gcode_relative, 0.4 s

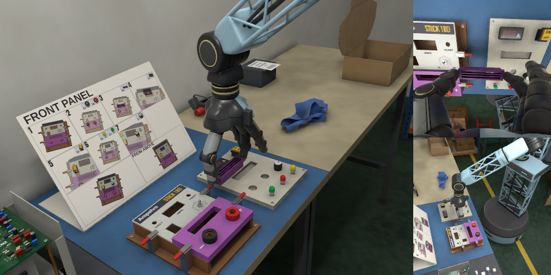R 751 34 107, 0 0 -100, -44 -90 0, 96, tips 0 -63 176, 30 99 175, 0 57 178, -30 104 173. Camera 592 814 621, 23 -85 -48, -97 -22 -7

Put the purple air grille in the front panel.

G91 G1 X16.8 Y90.6 Z-0.5 A0.0 B0.0 C0.0 S81.4
M100 (index) 0.0 -1.5 0.7
M100 (ring) 0.0 -1.8 0.8
